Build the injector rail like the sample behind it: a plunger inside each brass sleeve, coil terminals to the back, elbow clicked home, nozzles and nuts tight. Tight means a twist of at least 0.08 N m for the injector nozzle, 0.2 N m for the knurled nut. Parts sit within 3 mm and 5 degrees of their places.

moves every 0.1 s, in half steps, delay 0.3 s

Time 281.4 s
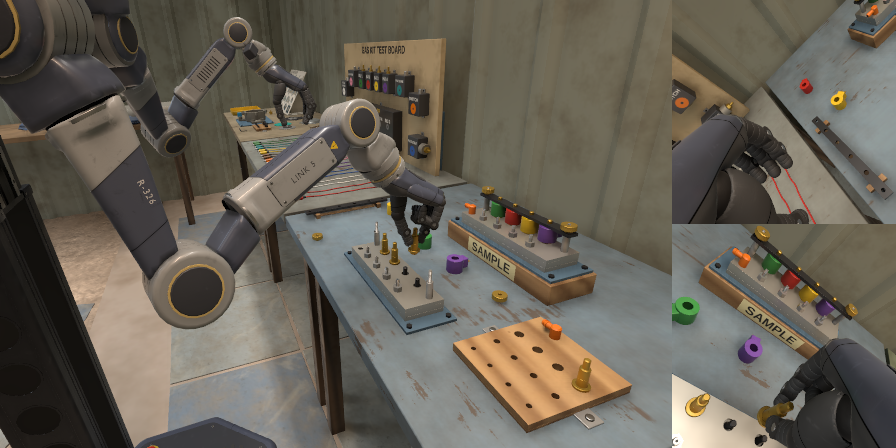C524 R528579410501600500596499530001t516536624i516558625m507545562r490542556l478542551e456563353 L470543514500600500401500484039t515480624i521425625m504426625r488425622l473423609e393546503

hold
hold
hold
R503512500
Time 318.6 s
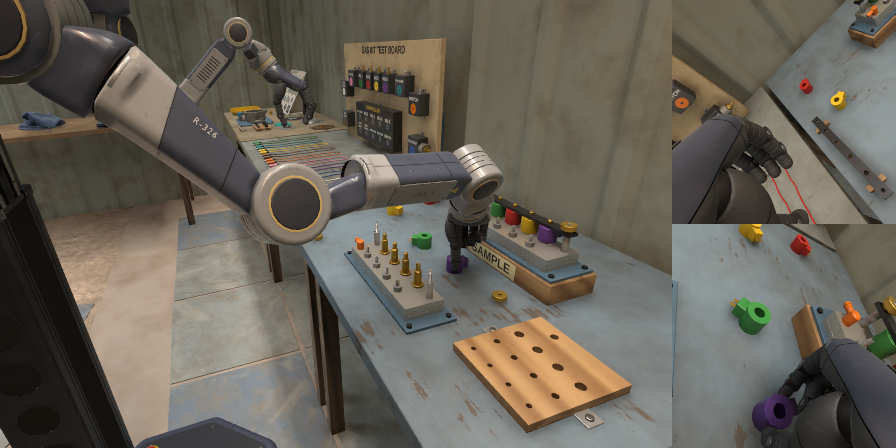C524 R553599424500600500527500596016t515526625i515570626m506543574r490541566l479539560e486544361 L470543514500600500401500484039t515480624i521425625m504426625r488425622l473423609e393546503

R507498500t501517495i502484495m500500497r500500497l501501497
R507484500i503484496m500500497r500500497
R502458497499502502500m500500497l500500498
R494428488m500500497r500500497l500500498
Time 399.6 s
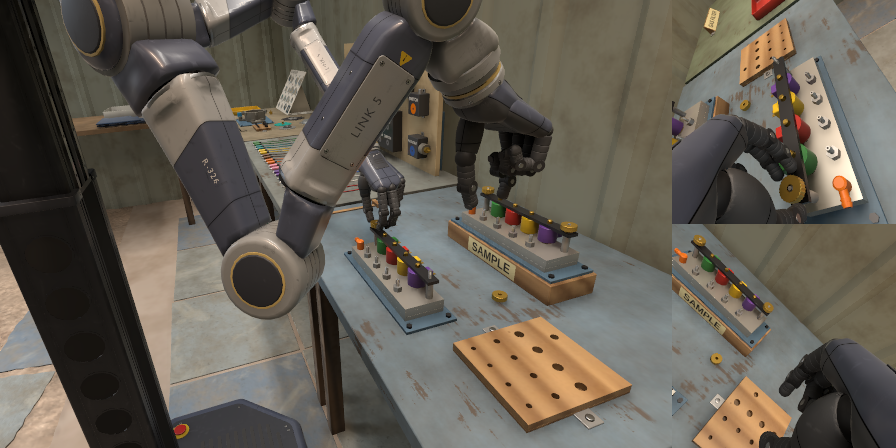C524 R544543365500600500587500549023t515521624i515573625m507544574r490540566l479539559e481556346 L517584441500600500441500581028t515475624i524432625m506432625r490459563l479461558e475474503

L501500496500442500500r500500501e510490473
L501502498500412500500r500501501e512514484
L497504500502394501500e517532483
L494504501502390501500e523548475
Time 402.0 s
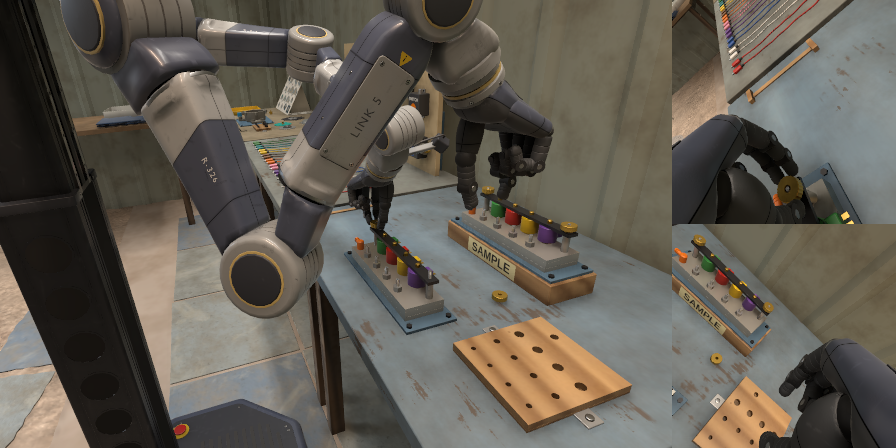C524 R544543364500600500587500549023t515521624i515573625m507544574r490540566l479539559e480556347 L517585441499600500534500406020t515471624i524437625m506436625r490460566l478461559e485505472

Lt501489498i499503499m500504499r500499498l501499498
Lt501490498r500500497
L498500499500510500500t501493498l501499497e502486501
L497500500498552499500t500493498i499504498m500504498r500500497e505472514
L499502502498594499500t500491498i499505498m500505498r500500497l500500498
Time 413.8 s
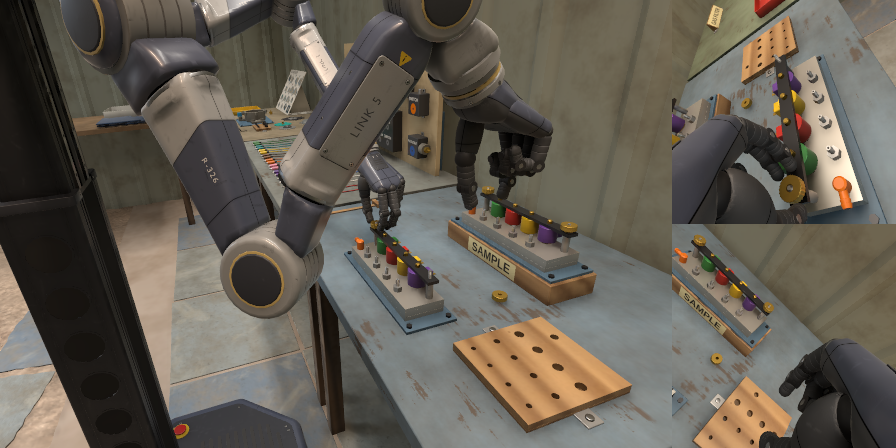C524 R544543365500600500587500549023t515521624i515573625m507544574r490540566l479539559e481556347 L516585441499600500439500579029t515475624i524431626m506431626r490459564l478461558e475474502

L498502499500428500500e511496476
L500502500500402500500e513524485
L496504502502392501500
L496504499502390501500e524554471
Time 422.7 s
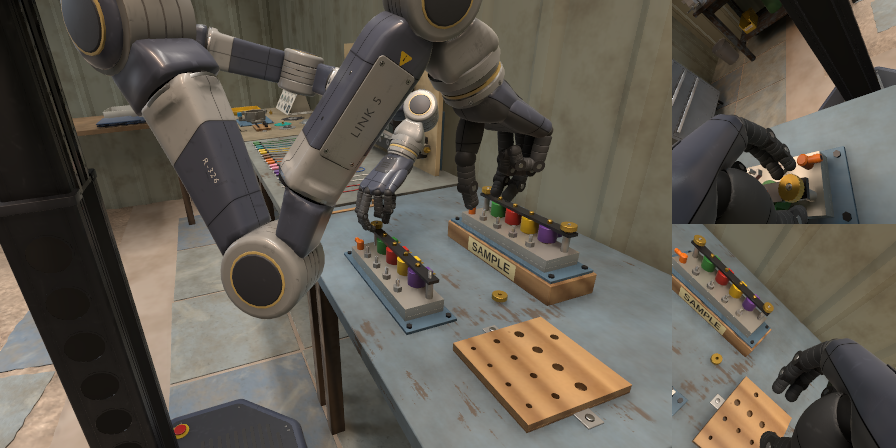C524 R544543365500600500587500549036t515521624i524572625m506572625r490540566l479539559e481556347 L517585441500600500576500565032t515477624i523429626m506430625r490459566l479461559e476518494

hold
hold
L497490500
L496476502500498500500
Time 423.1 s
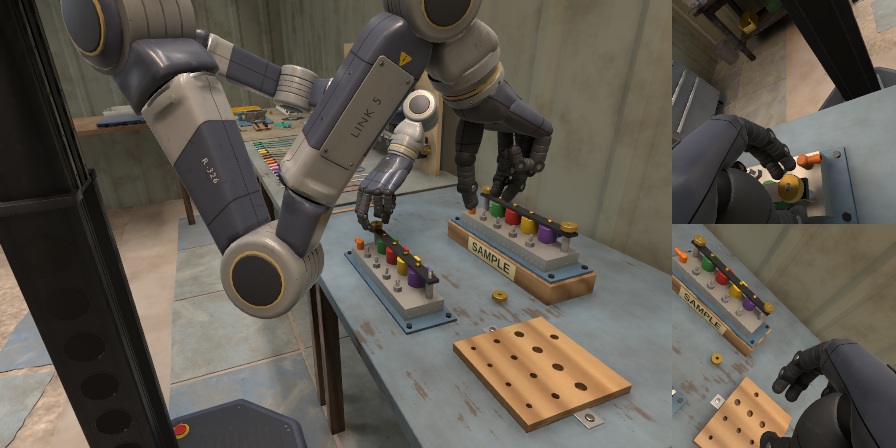C524 R544543365500600500587500549036t515521624i524572625m506572625r490540566l479539559e481556347 L517585441500600500576500566032t515477624i523429626m506430625r490459566l479461559e474526492

L491450516500486500500
L479424535500470500500e467500565
L464410563500446500500
L450408585500424500500
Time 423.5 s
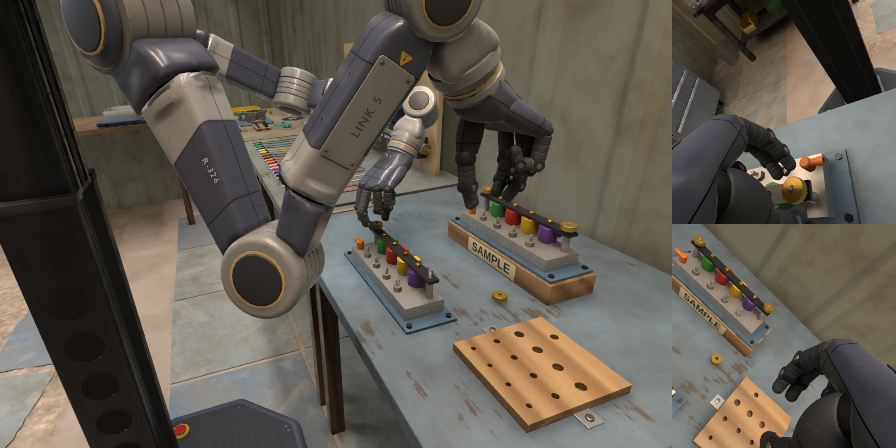C524 R544543365500600500587500549036t515521624i524572625m506572625r490540566l479539559e481556347 L516581442500600500574500567032t515477624i523429626m506430625r490459566l479461559e473525495

R500494510500498500500 L441404600499408502500
R506486522500494500500 L434402610499400502500
R519498549500488500500 L430414618499394502500e353520571
R532520578500482500500 L430434618502392501500e352522545
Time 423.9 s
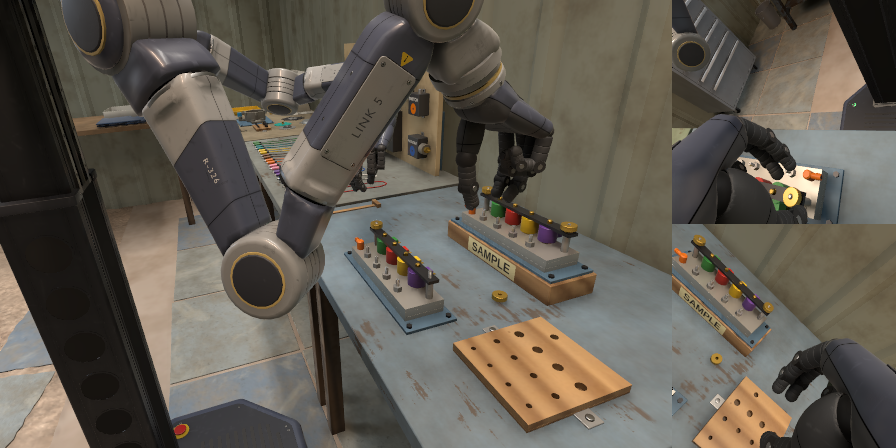C524 R544543365499600500587500550036t515521624i524572625m506572625r490540566l479539559e481555347 L508561457501600500537499593032t515477624i523429626m506430625r490459566l479461559e453528518

R540542601500478500500 L432460616500392503500
R547554614500474497500 L432484616499392502500
R550562621501472498500 L432496616499394502500
R548562623501472498500 L432500616500394503500
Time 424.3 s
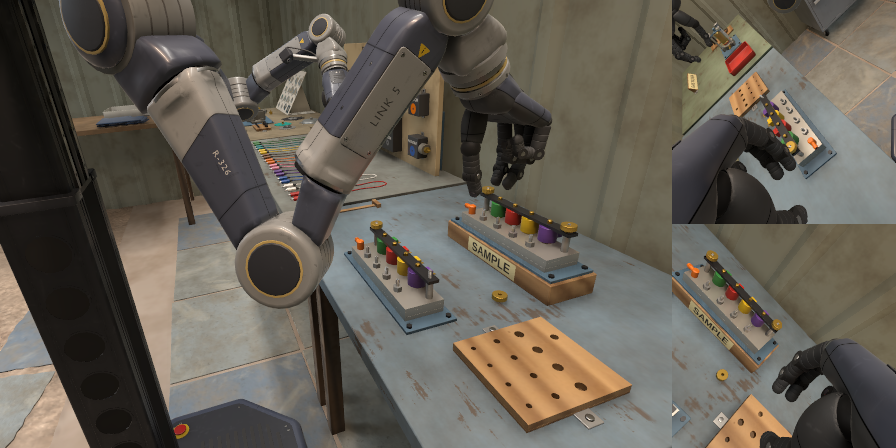C524 R549544378499600500581501558036t515521624i524572625m506572625r490540566l479539559e485554351 L493544483501600500459500591032t515477624i523429626m506430625r490459566l479461559e419534529

R548562620501472498500 L436502610502398501500e422534455
R548560617502472497500 L444502600502408501500e457540451
R545562608502476497500 L453502580500428503500e506548452
R539562596501480498500 L468502553500450503500e539546457
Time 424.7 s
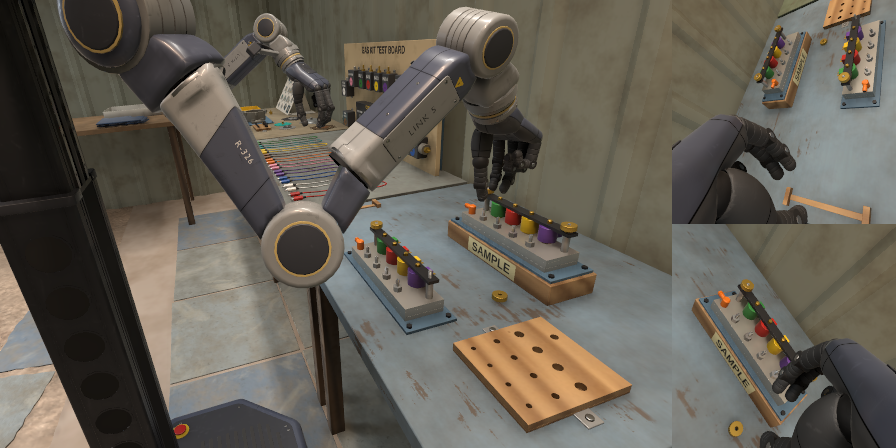C524 R560557405499600499567501574036t515521624i524572625m506572625r490540566l479539559e491552358 L479543508501600499406501533032t515477624i523429626m506430625r490459566l479461559e394542520

R529554571501484498500 L483504527500472503500e539532474
R517538540502490497500 L493504510e521510495
R507524515
R500510503501498498500 L498500496502500501500
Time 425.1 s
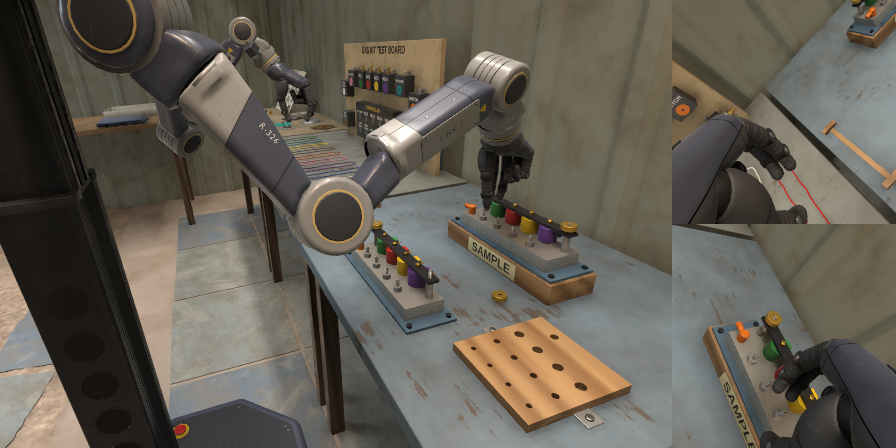C524 R569570428499600499554501584036t515521624i524572625m506572625r490540566l479539559e498547367 L470542524501600499401501485032t515477624i523429626m506430625r490459566l479461559e397552510

hold
hold
hold
hold
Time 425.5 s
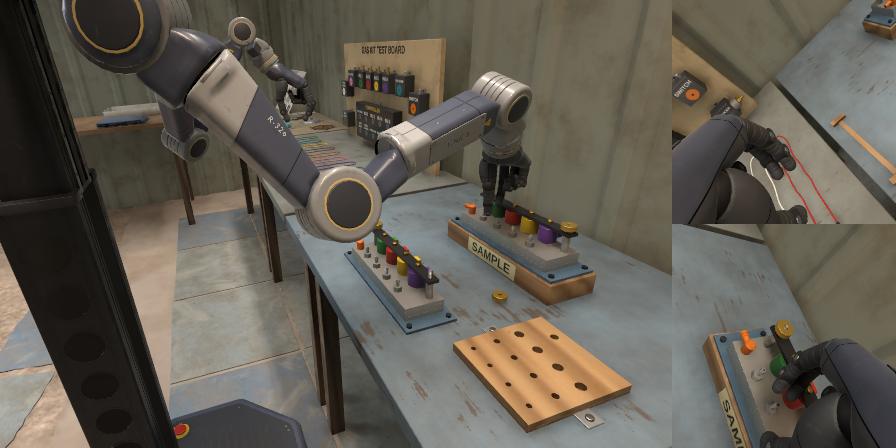C524 R571574431500600500550500586036t515521624i524572625m506572625r490540566l479539559e498547368 L470543524500600500401500483032t515477624i523429626m506430625r490459566l479461559e398552510

L498502496
R495498496 L496502495
R494498495
hold
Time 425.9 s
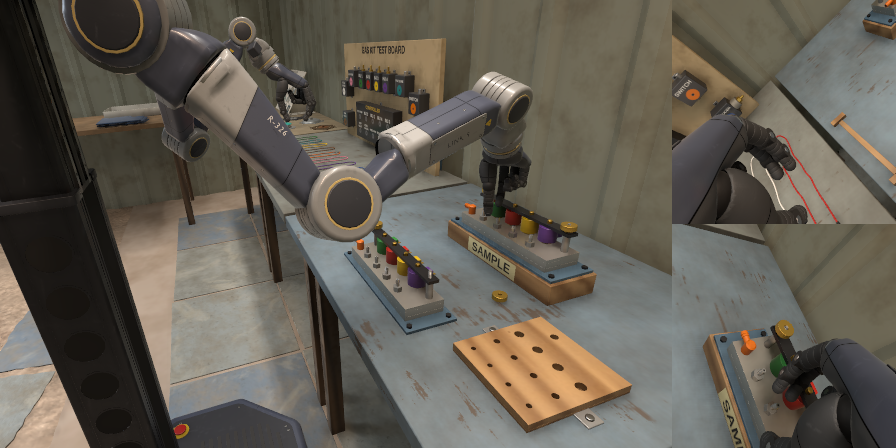C524 R571574431500600500550500586036t515521624i524572625m506572625r490540566l479539559e498547368 L470543524500600500401500483032t515477624i523429626m506430625r490459566l479461559e398552510

hold
hold
B498496500
B492485500
B485471500
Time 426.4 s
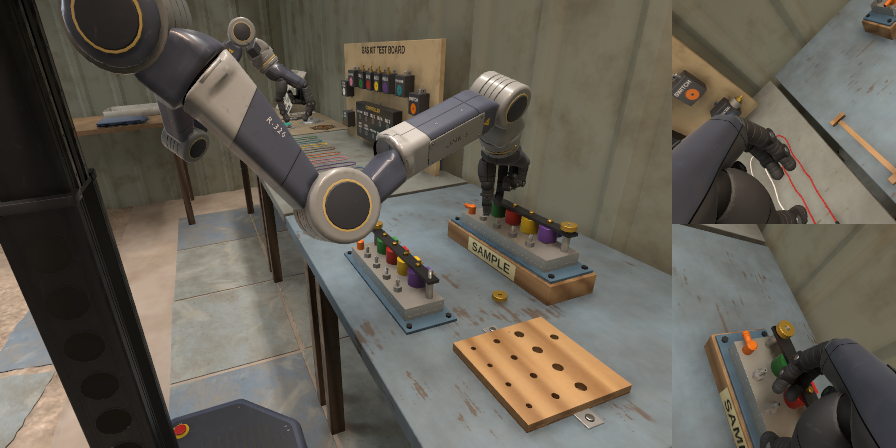C524 R570574431500600500550500586036t515521624i524572625m506572625r490540566l479539559e498548368 L470543524500600500401500483032t515477624i523429626m506430625r490459566l479461559e398552509

B479459500
B475453500
B475454500
B479460500
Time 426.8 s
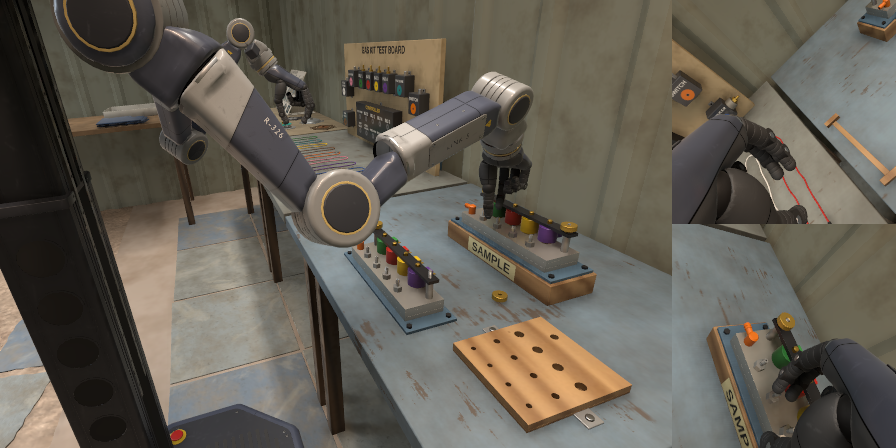C524 R569574423500600499550501586036t515521624i524572625m506572625r490540566l479539559e496548355 L468543516500600499401500483032t515477624i523429626m506430625r490459566l479461559e397552497

L501506508 B485471500
B494484500
hold
hold
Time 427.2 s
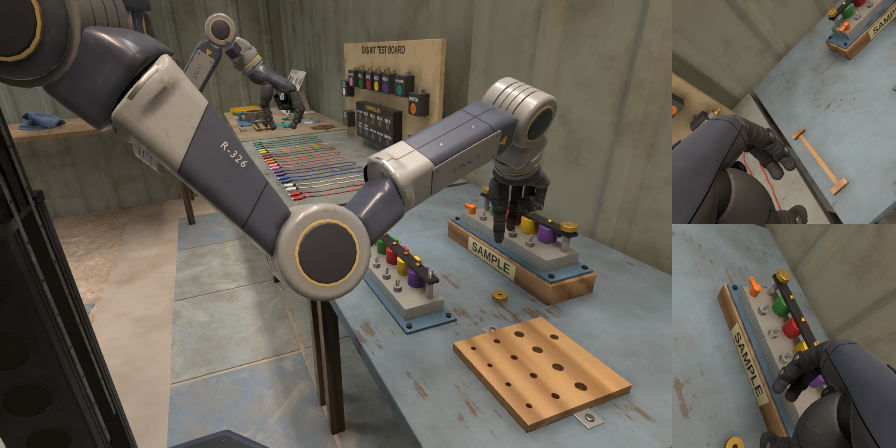C524 R563572399501600501550499586036t515521624i524572625m506572625r490540566l479539559e493547336 L462541492501600500401501483032t515477624i523429626m506430625r490459566l479461559e393552478

hold
hold
hold
hold
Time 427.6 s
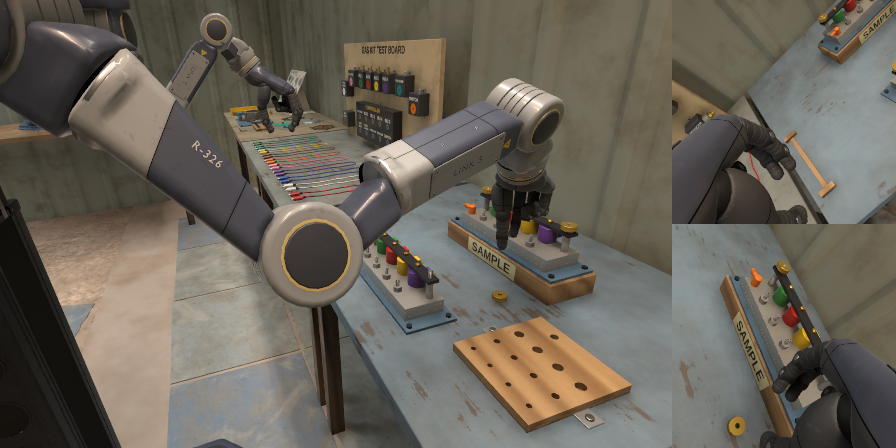C524 R566574398500600500550500586036t515521624i524572625m506572625r490540566l479539559e495545336 L466543491499600500401499483032t515477624i523429626m506430625r490459566l479461559e396551478

hold
hold
R506504502
hold
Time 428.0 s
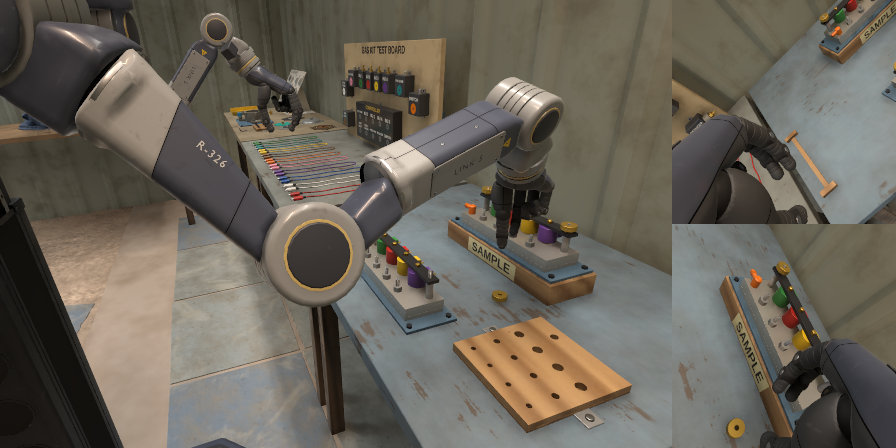C524 R565573397500600500551500586036t515521624i524572625m506572625r490540566l479539559e495546336 L464542490500600500401500483032t515477624i523429626m506430625r490459566l479461559e395552478

R508498503
R512490504
R512498504
R508518503
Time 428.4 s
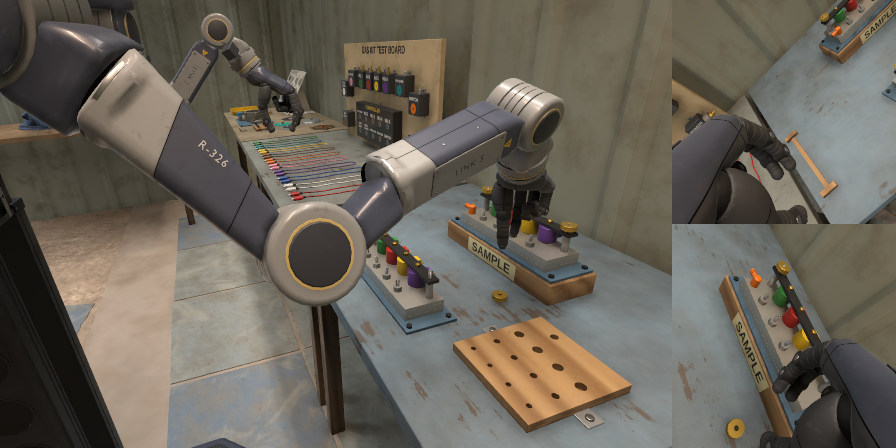C524 R565573397500600500551500586036t515521624i524572625m506572625r490540566l479539559e495545336 L465542490500600500401500483032t515477624i523429626m506430625r490459566l479461559e395552478

R506542502
R506566502
R505576504
R505574504
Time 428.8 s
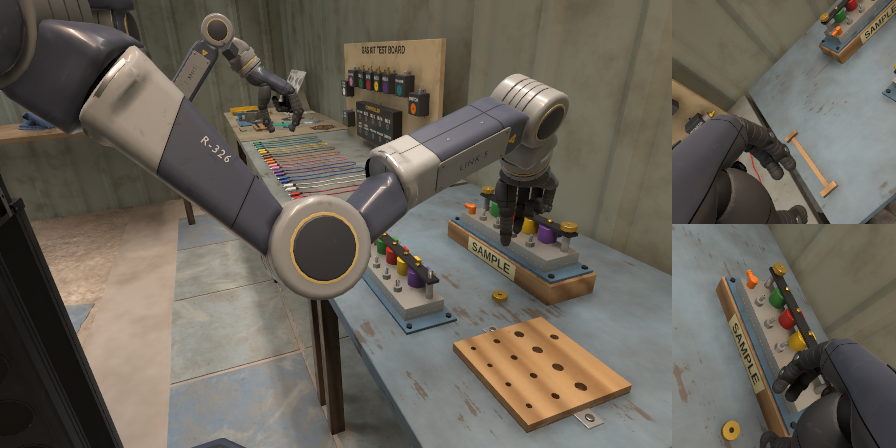C524 R566574398500600500551500586036t515521624i524572625m506572625r490540566l479539559e495545336 L465542490500600500401500483032t515477624i523429626m506430625r490459566l479461559e395552478

R503560502
R503540502
R506522502
R506512502
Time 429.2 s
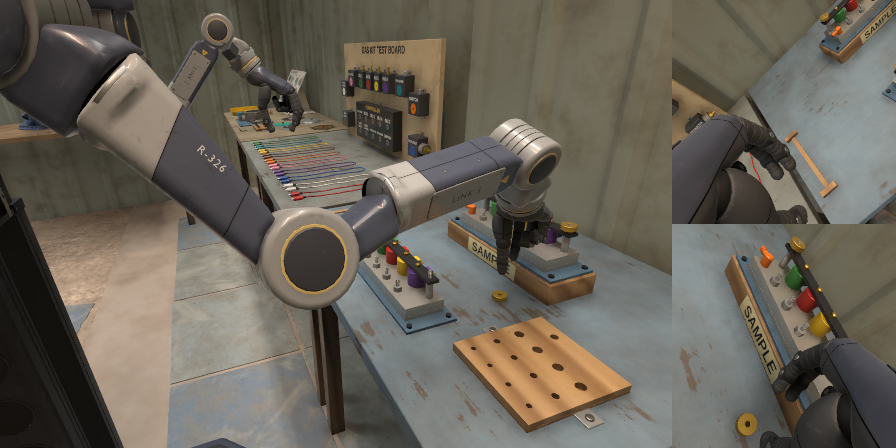C524 R566589398500600500551500586036t515521624i524572625m506572625r490540566l479539559e492548337 L465542490500600500401500483032t515477624i523429626m506430625r490459566l479461559e395552478

hold
hold
hold
hold
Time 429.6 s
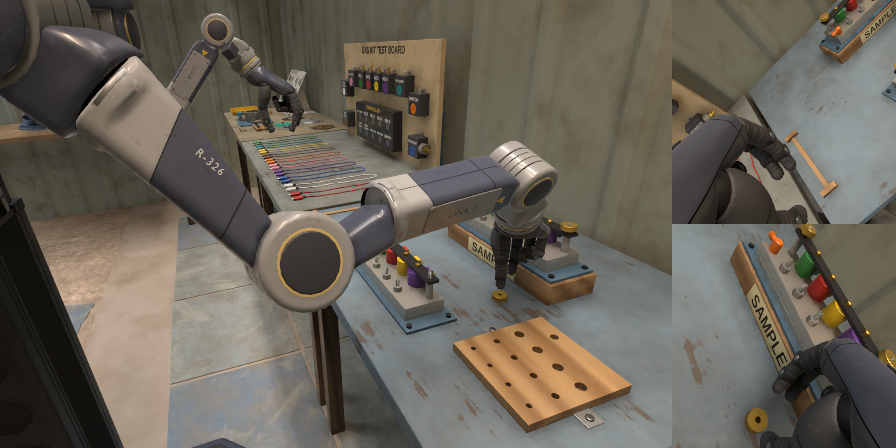C524 R566592398500600500551500586036t515521624i524572625m506572625r490540566l479539559e492548337 L465542490500600500401500483032t515477624i523429626m506430625r490459566l479461559e395552478

hold
R506506505
R508508506
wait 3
R503514502
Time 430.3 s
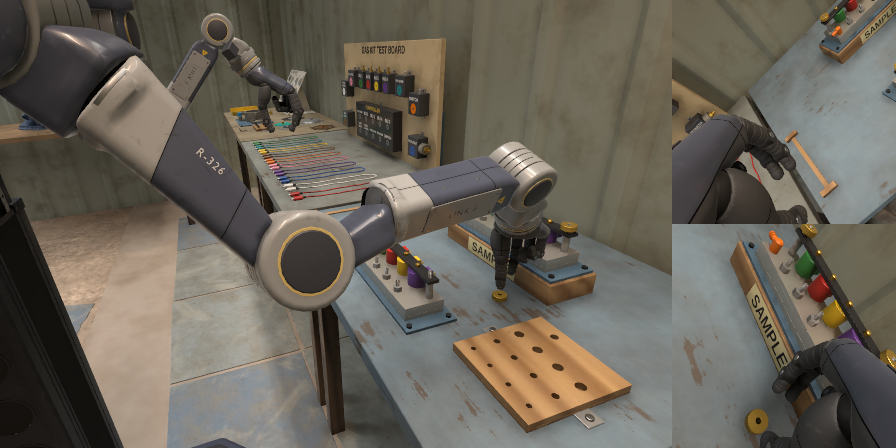C524 R567593398500600500551500586036t515521624i524572625m506572625r490540566l479539559e492548338 L465542490500600500401500483032t515477624i523429626m506430625r490459566l479461559e395552478

R500522500
R502530501
R504534501
R506534502
R506530502
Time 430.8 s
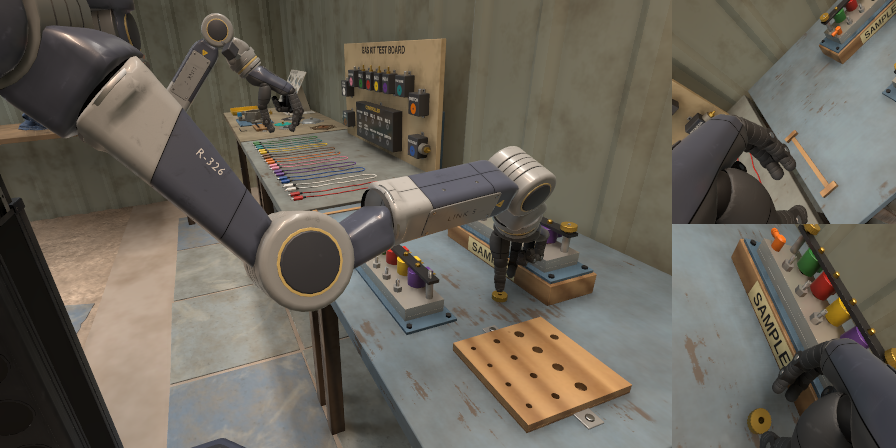C524 R566595398500600500551500586036t515521624i524572625m506572625r490540566l479539559e492549338 L465542490500600500401500483032t515477624i523429626m506430625r490459566l479461559e395552478

R505524504
R505520504
hold
R506508502
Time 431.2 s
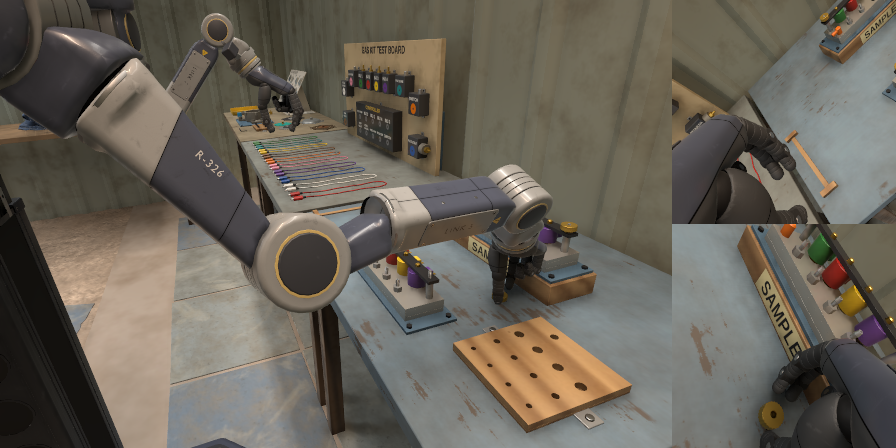C524 R566601398500600500551500586036t515521624i524572625m506572625r490540566l479539559e491549339 L465542490500600500401500483032t515477624i523429626m506430625r490459566l479461559e395552478

hold
hold
Rt500504500i500496500m500496500
Ri500495500
Rt500504500m500496500
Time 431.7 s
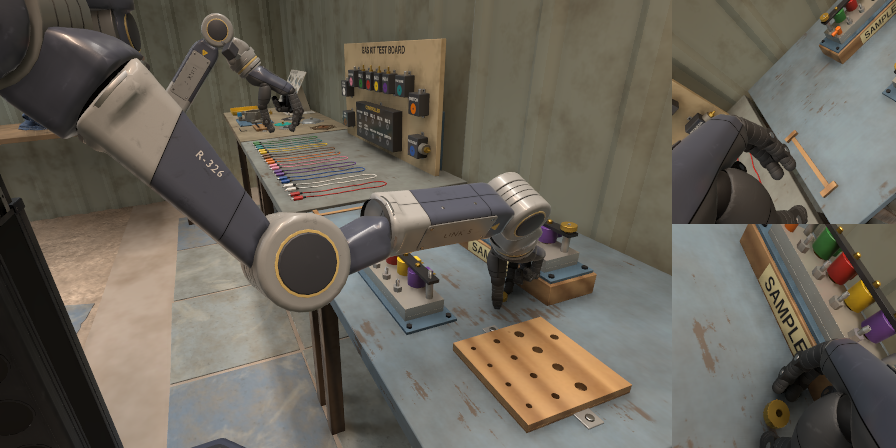C524 R566602398500600500551500586036t515521624i524572625m506572625r490540566l479539559e491549339 L465542490500600500401500483032t515477624i523429626m506430625r490459566l479461559e395552478

Rt500504500i500495500m500496500
Ri500495500m500496500
Rt500503500i500495500m500496500
Rt500503500i500495500m500496500
Rt500504500i500495500m500496500
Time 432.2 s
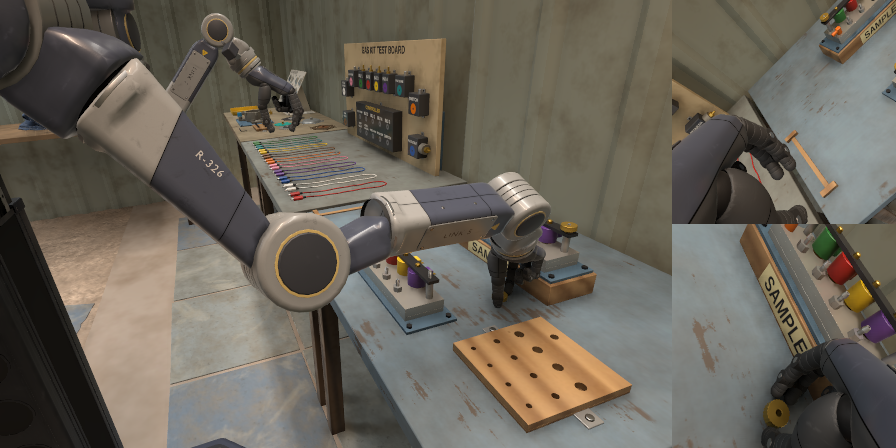C524 R566602398500600500551500586026t515526624i524566625m506567625r490540566l479539559e491549339 L465542490500600500401500483032t515477624i523429626m506430625r490459566l479461559e395552478

Rt500499500i500499500m500496500
Ri500500499m500496500
Rt500503499i499497499m500499500
Rt501511498i499494499m500499499r500500499l500501499
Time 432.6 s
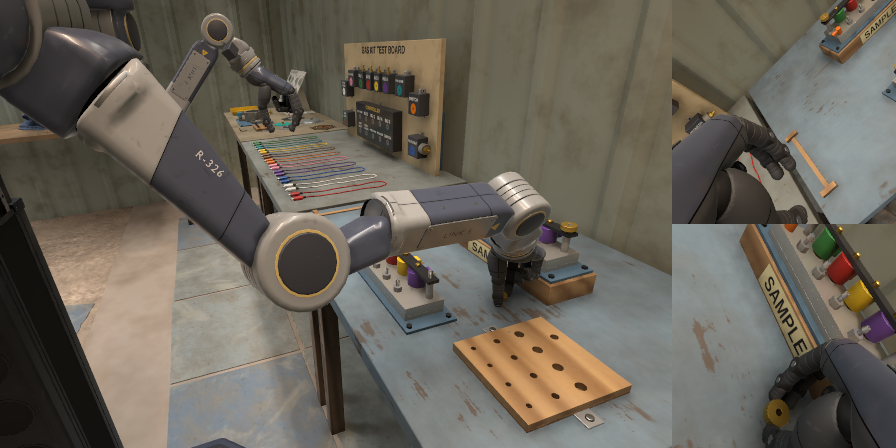C524 R566602398500600500551500586020t515528624i524562626m506562625r490540566l479539559e491549339 L465542490500600500401500483032t515477624i523429626m506430625r490459566l479461559e395552478

Rt501514497i499493498m500498498r500500497l501500497
Rt501512497i499494498
R506504502i499493498m500496498r500500497l501501497
R506494502r500500497l501500497
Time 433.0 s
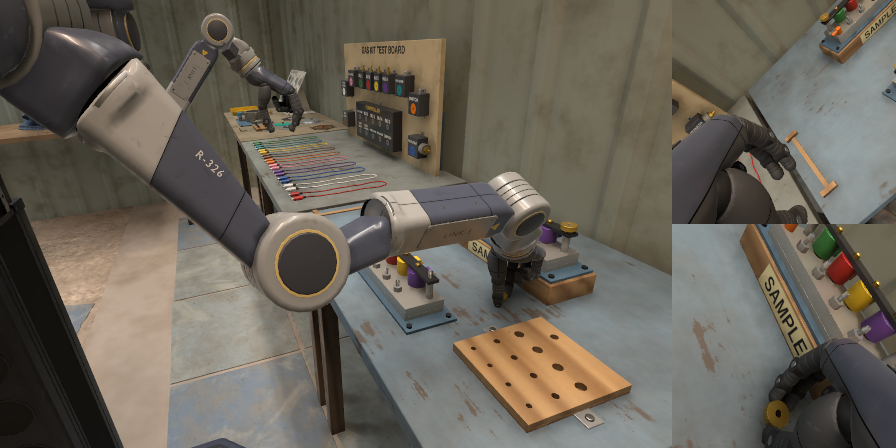C524 R566602398500600500551500586018t515528624i524561626m506561625r490540565l479539559e491549339 L465542490500600500401500483032t515477624i523429626m506430625r490459566l479461559e395552478

R505478504
R500452503500494500500r500500497l500500498
R496428499500484500500t502511498r500501497l500500498
R482418497499460502500t502512497i498492497m500495498
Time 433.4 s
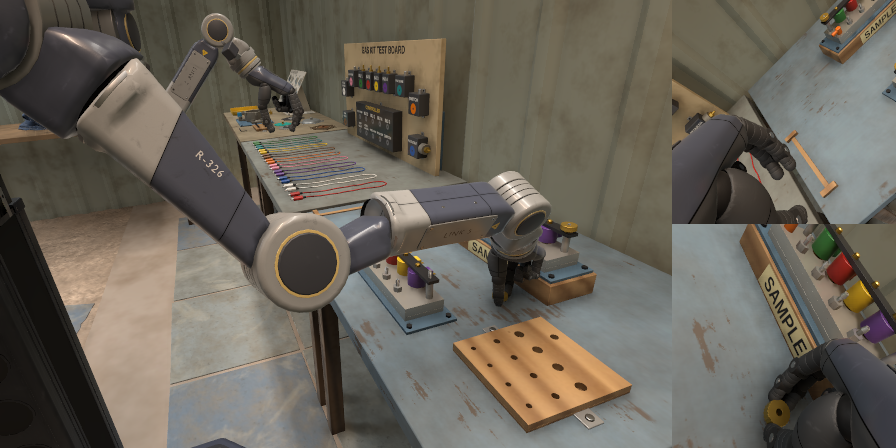C524 R566601398500600500551500586018t514529624i524561626m506562625r490540561l479539555e491549338 L465542490500600500401500483032t515477624i523429626m506430625r490459566l479461559e395552478

R466422495499434502500t502513497r500501498l500501498
R456440492499414502500t502514496i498491497m499494498r500501498
R450462490499406502500
R449484492500402503500r500501499l500501499
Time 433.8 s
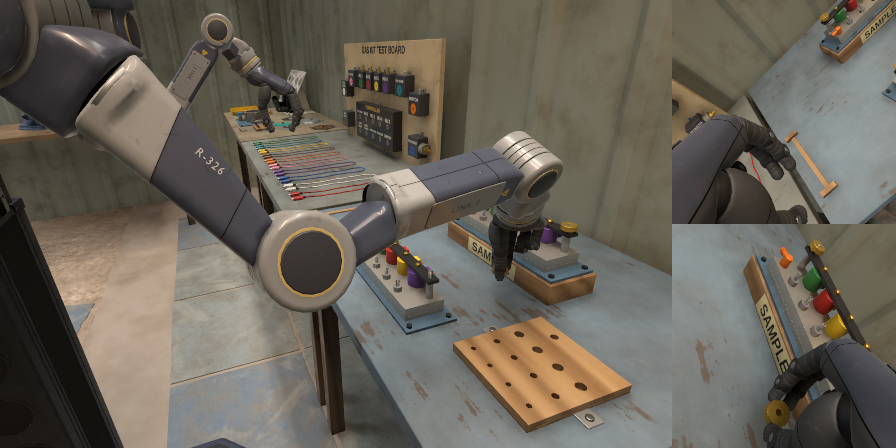C524 R562584397500600500531500595018t515529624i524561626m507562625r490540558l479539553e495546336 L465542490500600500401500483032t515477624i523429626m506430625r490459566l479461559e395552478

R449498492500400503500r499501499e524470501
R449504492499400502500
R450506493499402502500
R452506494500404503500r500501499l500501500
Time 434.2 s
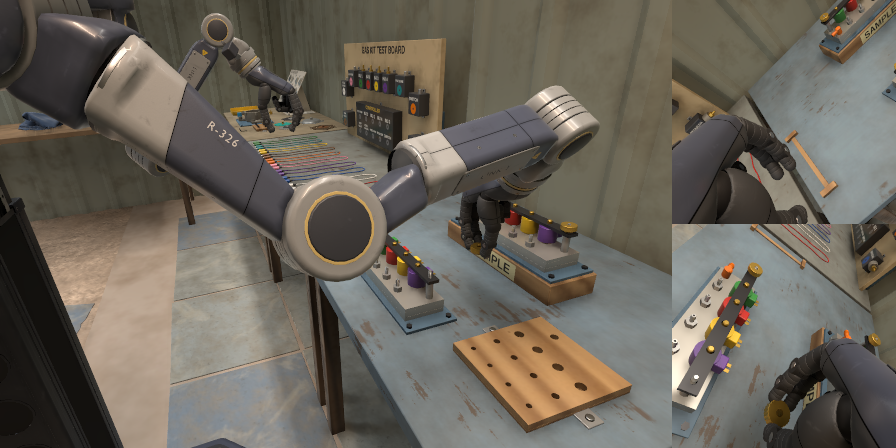C524 R551577395500600500463500593017t515529624i524561626m506561625r490541557l478541551e503537338 L465542490500600500401500483032t515477624i523429626m506430625r490459566l479461559e395552478

R455506494500410503500
R468506496500432503500
R481506499499458502500e500502490
R494506501499480502500e500504480
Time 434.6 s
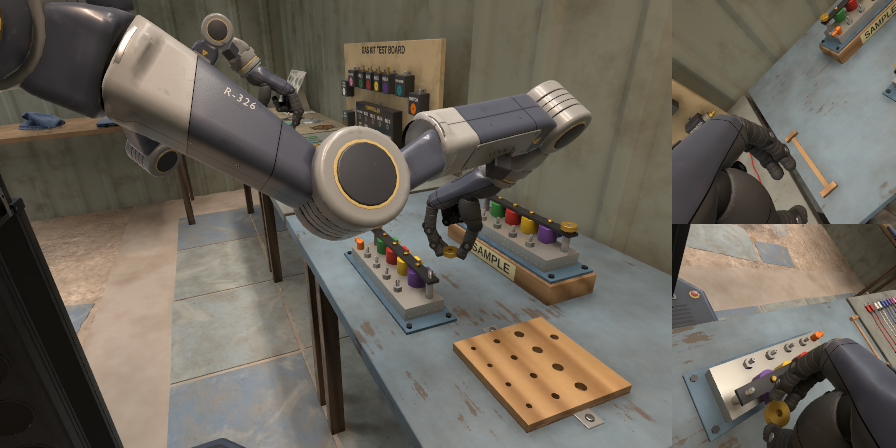C524 R539576392501600500411501545017t515529624i524561626m506561625r490542556l478542551e506531344 L465542490500600500401500483032t515477624i523429626m506430625r490459566l479461559e395552478

hold
hold
hold
R506504505
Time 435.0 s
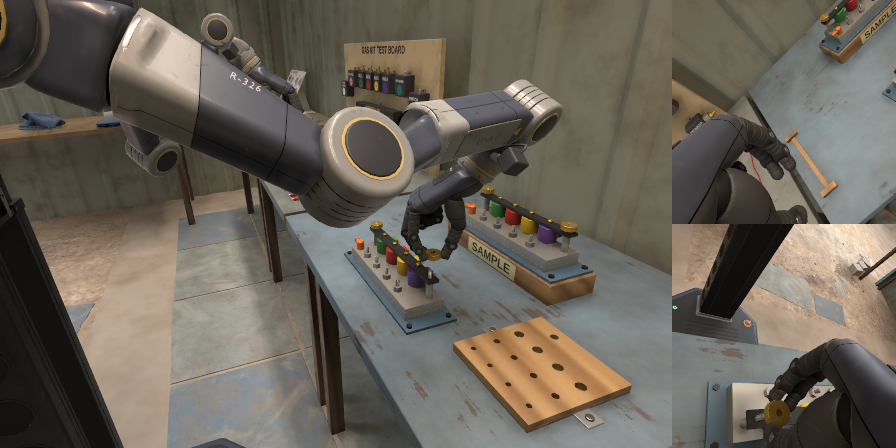C524 R534577391500600500402500519017t515529624i524561626m506561625r490543556l478542551e507529344 L465542490500600500401500483032t515477624i523429626m506430625r490459566l479461559e395552478

hold
R505502506
hold
R506504505500498500500
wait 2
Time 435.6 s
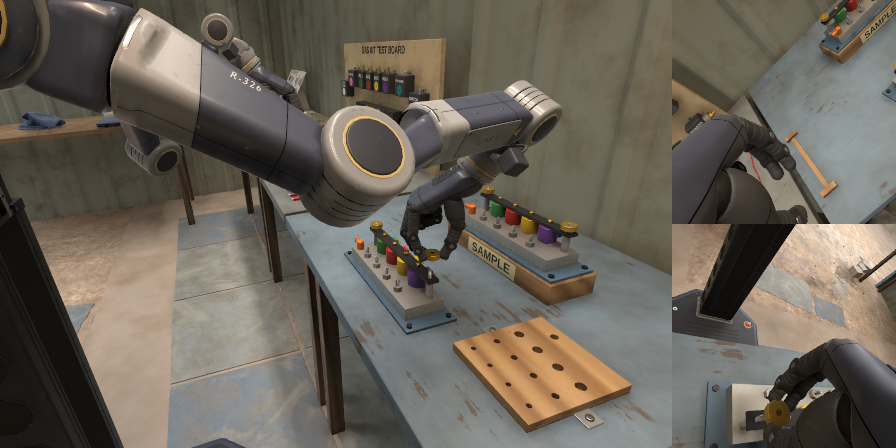C524 R534576392500600500402500519017t515529624i524561626m506561625r490543556l478542551e507529345 L465542490500600500401500483032t515477624i523429626m506430625r490459566l479461559e395552478

R506512502
R504518501
R504522501
R508520503
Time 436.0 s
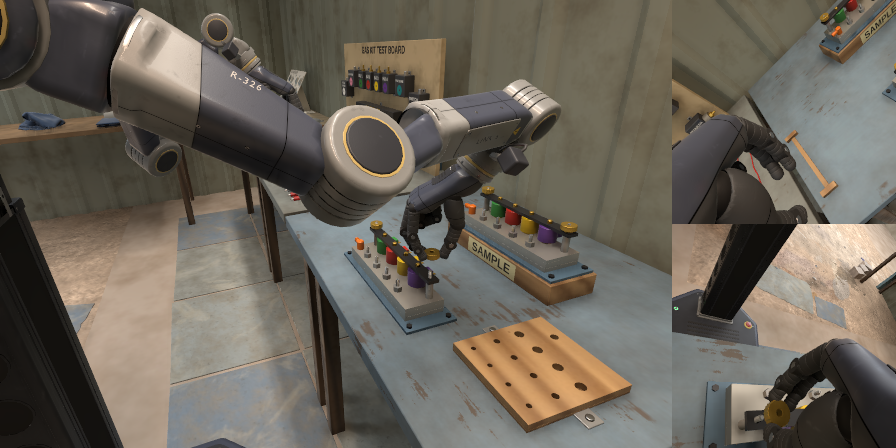C524 R534577392500600500402500518017t515529624i524561626m506561625r490543556l478542551e507529345 L465542490500600500401500483032t515477624i523429626m506430625r490459566l479461559e395552478

R508516503
R506514505
R506516505
R506516505
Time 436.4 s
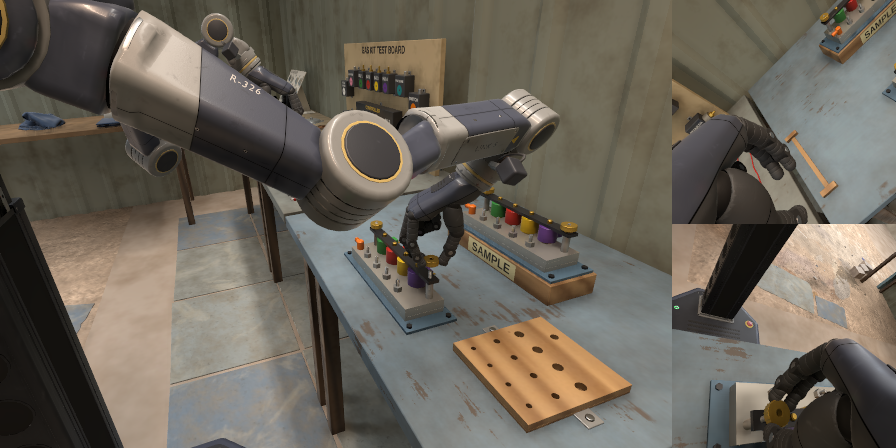C524 R534580391500600500402500518017t515529624i524561626m506561625r490543556l478542551e506530345 L465542490500600500401500483032t515477624i523429626m506430625r490459566l479461559e395552478

hold
hold
R508506503
hold
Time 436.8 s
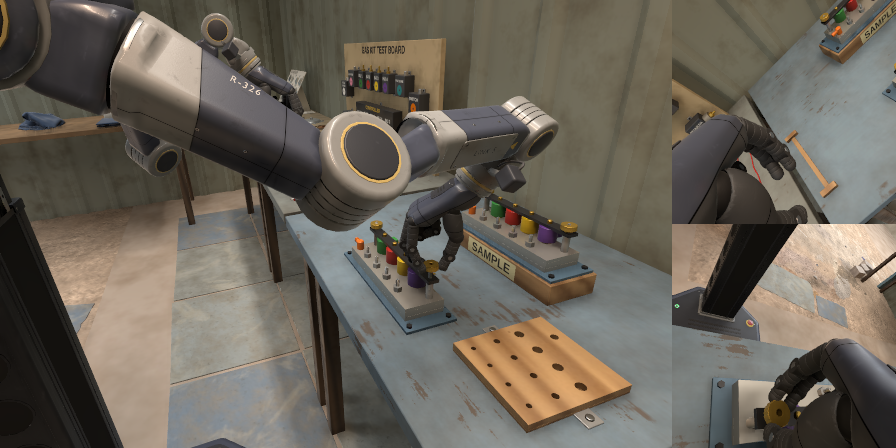C524 R534582391500600500402500518017t515529624i524561626m506561625r490543556l478542551e506531345 L465542490500600500401500483032t515477624i523429626m506430625r490459566l479461559e395552478

hold
R508508503t501514497i499490497m500495499
R509510504
R509514504
R508512503500508500500
